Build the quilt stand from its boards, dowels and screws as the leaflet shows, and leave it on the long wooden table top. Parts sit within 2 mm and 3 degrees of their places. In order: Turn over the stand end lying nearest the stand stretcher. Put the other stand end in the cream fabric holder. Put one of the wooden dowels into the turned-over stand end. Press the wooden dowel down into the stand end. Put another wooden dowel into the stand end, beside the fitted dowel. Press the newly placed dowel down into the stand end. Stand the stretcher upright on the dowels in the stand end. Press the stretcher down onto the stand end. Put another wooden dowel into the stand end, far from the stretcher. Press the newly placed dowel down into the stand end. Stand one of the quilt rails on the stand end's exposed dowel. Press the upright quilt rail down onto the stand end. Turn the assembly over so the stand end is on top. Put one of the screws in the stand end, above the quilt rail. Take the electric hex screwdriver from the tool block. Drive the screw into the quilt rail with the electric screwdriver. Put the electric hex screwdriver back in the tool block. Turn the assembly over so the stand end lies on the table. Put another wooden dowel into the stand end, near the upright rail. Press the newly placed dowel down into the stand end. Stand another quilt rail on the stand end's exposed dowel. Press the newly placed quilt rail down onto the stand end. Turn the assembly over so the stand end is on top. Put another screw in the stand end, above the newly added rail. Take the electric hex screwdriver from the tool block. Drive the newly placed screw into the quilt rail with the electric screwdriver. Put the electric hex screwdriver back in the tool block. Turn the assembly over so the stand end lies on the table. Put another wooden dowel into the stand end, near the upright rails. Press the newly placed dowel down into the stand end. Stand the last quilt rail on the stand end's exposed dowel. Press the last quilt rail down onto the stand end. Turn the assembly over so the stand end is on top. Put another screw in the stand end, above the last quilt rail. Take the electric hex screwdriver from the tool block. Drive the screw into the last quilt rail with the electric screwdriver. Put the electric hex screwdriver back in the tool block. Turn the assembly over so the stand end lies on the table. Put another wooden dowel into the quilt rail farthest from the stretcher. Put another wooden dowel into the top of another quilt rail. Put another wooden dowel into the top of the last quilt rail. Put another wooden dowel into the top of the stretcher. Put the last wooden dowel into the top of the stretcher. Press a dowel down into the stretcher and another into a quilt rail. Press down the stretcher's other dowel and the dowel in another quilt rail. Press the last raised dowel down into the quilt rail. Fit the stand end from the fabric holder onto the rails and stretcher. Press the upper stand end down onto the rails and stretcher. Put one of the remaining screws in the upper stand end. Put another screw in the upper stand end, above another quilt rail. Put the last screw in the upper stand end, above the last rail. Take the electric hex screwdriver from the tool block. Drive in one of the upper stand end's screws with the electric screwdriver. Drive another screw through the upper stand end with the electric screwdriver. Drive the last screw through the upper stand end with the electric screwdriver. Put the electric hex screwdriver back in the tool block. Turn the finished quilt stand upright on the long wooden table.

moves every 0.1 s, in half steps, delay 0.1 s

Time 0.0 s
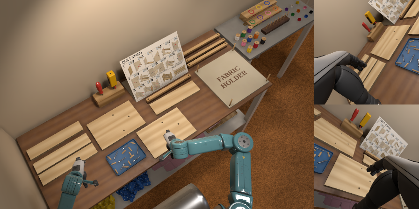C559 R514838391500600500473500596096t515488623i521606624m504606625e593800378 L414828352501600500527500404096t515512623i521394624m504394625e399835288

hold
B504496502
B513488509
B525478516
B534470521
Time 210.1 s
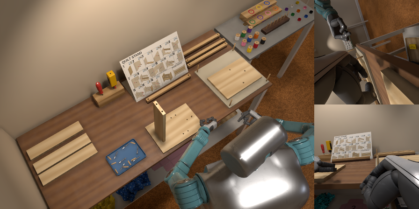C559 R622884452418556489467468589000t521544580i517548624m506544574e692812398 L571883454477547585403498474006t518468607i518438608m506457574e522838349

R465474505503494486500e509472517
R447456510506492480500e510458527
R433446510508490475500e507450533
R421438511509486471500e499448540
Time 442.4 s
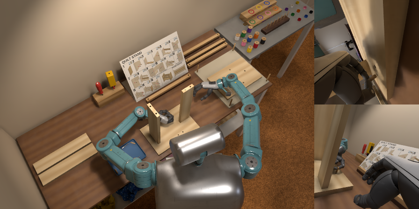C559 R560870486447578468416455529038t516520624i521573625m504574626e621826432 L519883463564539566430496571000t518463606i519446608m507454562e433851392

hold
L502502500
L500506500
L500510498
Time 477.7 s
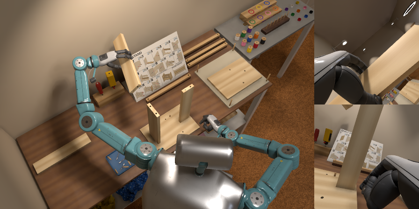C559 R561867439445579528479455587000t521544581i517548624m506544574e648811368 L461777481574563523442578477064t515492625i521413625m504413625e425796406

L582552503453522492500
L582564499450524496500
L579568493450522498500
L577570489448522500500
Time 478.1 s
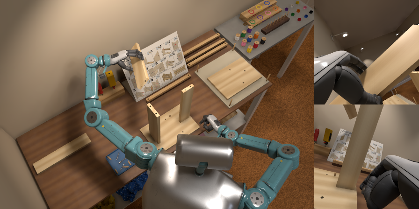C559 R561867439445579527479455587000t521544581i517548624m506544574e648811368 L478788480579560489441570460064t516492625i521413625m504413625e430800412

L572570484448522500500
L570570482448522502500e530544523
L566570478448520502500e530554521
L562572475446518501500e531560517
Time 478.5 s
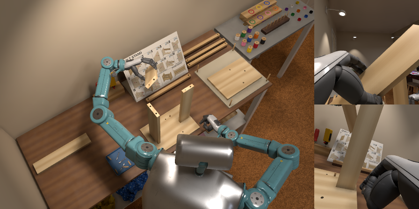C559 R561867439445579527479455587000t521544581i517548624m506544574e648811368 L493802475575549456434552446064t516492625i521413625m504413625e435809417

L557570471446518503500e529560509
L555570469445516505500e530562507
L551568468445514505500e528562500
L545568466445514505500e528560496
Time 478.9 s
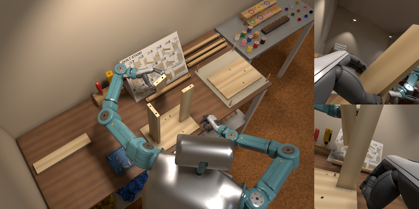C559 R561867439445579527479455587000t521544581i517548624m506544574e648811368 L505816468567528431426527439063t516492625i521413625m504413625e441822419

L539570465449514504500e527560490
L533572469455512504500e527558488
L522570480470508503500t502459490e523544488
L511564491486502503500
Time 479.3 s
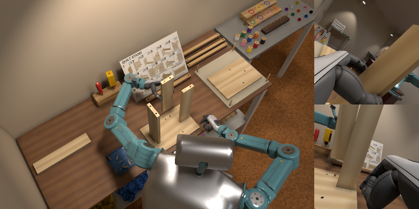C559 R561867439445579527479455587000t521544581i517548624m506544574e648811368 L512831461559504420419503441063t516491625i521413625m504413625e447833417

L504550494496500502500
L502534498
L500516500
hold
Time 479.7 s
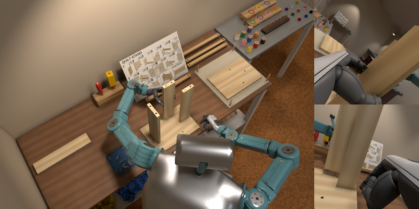C559 R561867439445579527479455587000t521544581i517548624m506544574e648811368 L513840460559501419419500441064t514491624i521413625m504413625e449836416

hold
hold
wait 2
R498500500 L498498500
hold
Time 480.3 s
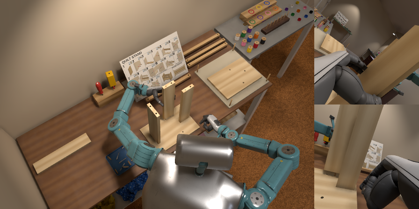C559 R561867439445579527479455587000t521544581i517548624m506544574e648811368 L513840460559501419419500441064t514491624i521413625m504413625e449836416

hold
Lt505459490
hold
L500498498
L500498498500498500500
L498498498498496500500
L498498500498496502500
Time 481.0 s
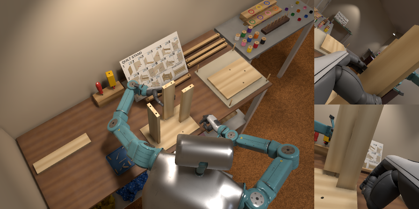C559 R561867439445579527479455587000t521544581i517548624m506544574e648811368 L512840460560501420420500440064t514491624i521413625m504413625e448836415

hold
L500498500500498500500
hold
hold
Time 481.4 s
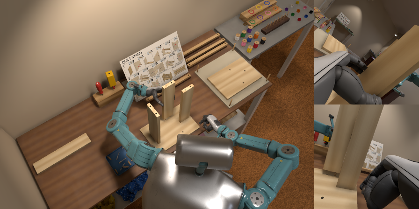C559 R561867439445579527479455587000t521544581i517548624m506544574e648811368 L512840460561501421421499439064t514491624i521413625m504413625e447836415

Lt506459490
L500502500
L502504502
hold
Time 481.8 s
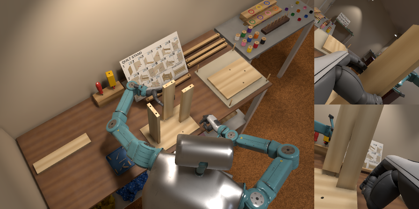C559 R561867439445579527479455587000t521544581i517548624m506544574e648811368 L513840461561501421421499439063t516491624i521413625m504413625e447836415

L500500500
L500504498
L500508500
L500510500
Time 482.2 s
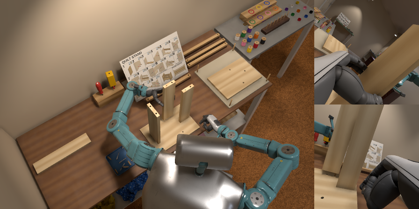C559 R561867439445579527479455587000t521544581i517548624m506544574e648811368 L513841461561501421421499439063t516491624i521413625m504413625e448836415

L500510500
L500514500
L500516500t502459490
L500516500
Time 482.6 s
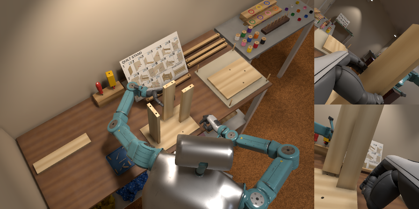C559 R561867438445579528479455587000t521544581i517548624m506544574e648811368 L513842461561500421421501439063t519491625i522413625m505413626e449837415

L500500500500500502500
Lt499459490
hold
hold
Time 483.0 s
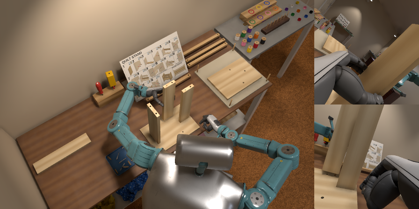C559 R561867438445579528479455587000t521544581i517548624m506544574e648811368 L513842461561501421421500439063t517491624i521413625m505413626e448837415

hold
hold
L500502500498500502500
hold
L500504500t500459490
L500506500
hold
hold
L500508500
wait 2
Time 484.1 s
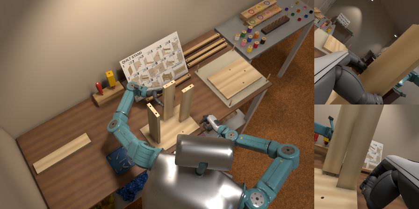C559 R561867438445579528479455587000t521544581i517548624m506544574e648811368 L512842461561500421421500439063t517491624i521413625m505413626e448837415

L502506502
L502502502
L504498504t499459490
L504494504
L502494504
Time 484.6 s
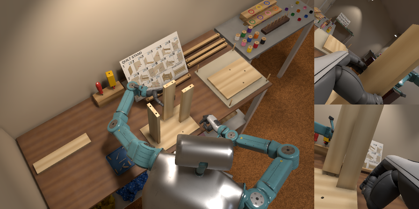C559 R561867439445579527479455587000t521544581i517548624m506544574e648811368 L513841461561500421421499439063t514491624i521413625m504413626e449837416

hold
L500500500
L500506500t506460491m501516497
L500510500
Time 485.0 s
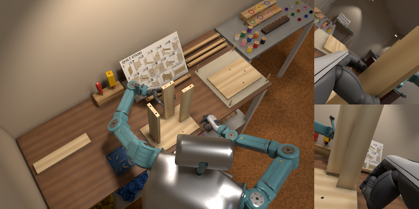C559 R561867439445579527479455587000t521544581i517548624m506544574e648811368 L513841462561500421421499439063t511491624i521413625m504412626e449837416

L500514500
L500516498t506460491
L500520498
L500500502500500500500
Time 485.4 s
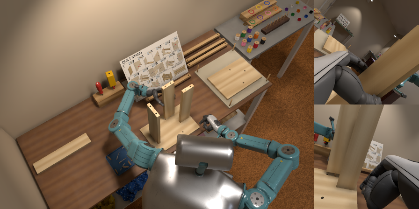C559 R561867438445579528479455587000t521544581i517548624m506544574e648811368 L513842461562500421421501438064t515491624i523414625m506412625e450837416

L500498500498500504500
L500500500498500504500
hold
hold
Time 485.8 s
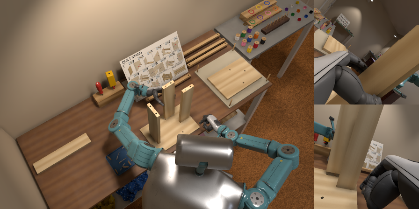C559 R561867439445579527479455587000t521544581i517548624m506544574e648811368 L513841462562500421421500438064t513491624i521414625m505412625e449837416

Lt506459491m499515498
L498500500
L498498496497500506500
L497494494495500508500
L495492492495500508500
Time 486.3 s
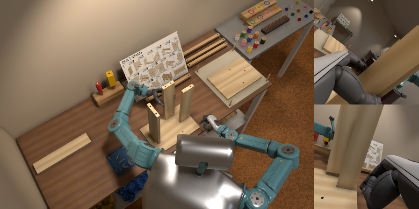C559 R561867439445579527479455587000t521544581i517548624m506544574e648811368 L513841461561501421421498439064t513491624i521413625m505412625e448836415

hold
L500496498498500502500
L502502500
L500506500
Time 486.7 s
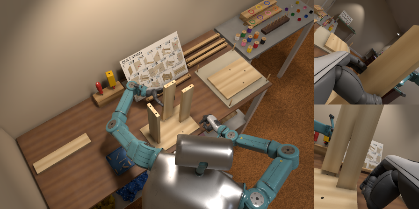C559 R561867439445579527479455587000t521544581i517548624m506544574e648811368 L513841460561501421421495439064t515491624i520413625m504413626e447836415

L500510500
L500512500
L500516500
L500518500
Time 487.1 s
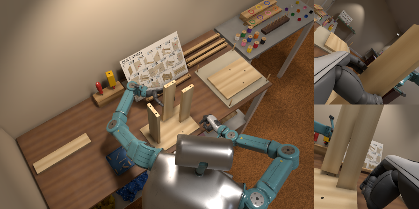C559 R561867438445579528479455587000t521544581i517548624m506544574e648811368 L513842460561500421421496439064t517492624i521413625m505413626e448836415

L500500502500500500500
L500498500500500502500
hold
hold
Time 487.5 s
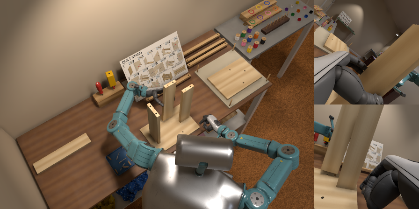C559 R561867439445579527479455587000t521544581i517548624m506544574e648811368 L513841460561501421421496439064t517492624i521413625m504413626e447836415

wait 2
L500502502498500502500
L500502500
L500502500500500502500
L498500500500500502500t502459490
